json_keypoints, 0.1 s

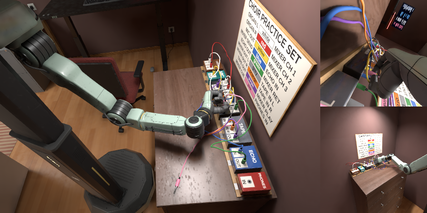R 326 -706 92, 61 -76 -23, 78 62 1, 0, tips 22 44 128, 25 69 130, 8 54 75, -13 51 68. Base. Camera -319 -712 797, 57 32 -76, 36 -92 -12
{"arm": {"points": [253.4, -614.7, 119.6, 318.6, -712.1, 91.7, 334.3, -699.6, 92.0], "thumb": [21.6, 43.9, 127.5], "index": [24.8, 68.9, 130.1], "middle": [7.9, 54.0, 75.3], "ring": [-13.3, 51.3, 67.7]}, "base": [0.0, 0.0, 0.000]}

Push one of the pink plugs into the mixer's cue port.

{"arm": {"points": [253.5, -615.0, 108.1, 318.4, -712.3, 79.5, 334.4, -699.6, 79.8], "thumb": [25.4, 61.6, 117.5], "index": [28.4, 51.3, 119.5], "middle": [7.9, 53.6, 76.0], "ring": [-13.3, 50.4, 68.2]}}
